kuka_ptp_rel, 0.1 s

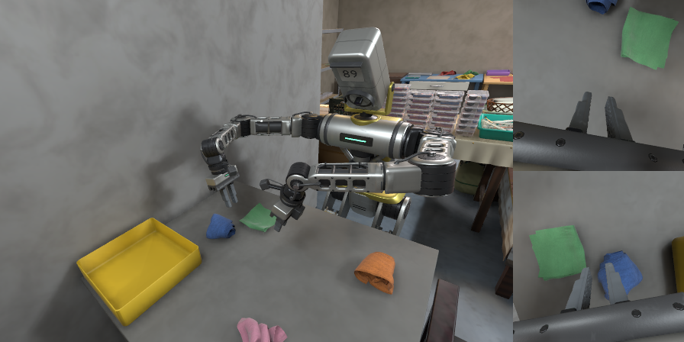R joints 95 55 -90 86 105 -89 -63, 484 -276 138, -4 22 -97, 100 8 -2, 22. L joints 99 12 -99 81 109 -65 -19, 465 -68 124, -1 -35 -94, -100 -8 4, 22. Torso joints 331. Base. Camera 943 330 637, -63 -63 -45, -68 73 -8

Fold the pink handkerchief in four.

R: PTP_REL {A1 0.81, A2 -0.38, A3 -0.97, A4 -0.60, A5 0.40, A6 1.13, A7 -0.49}
L: PTP_REL {A1 0.33, A2 1.45, A3 -0.08, A4 1.06, A5 -0.37, A6 -0.08, A7 -0.34}
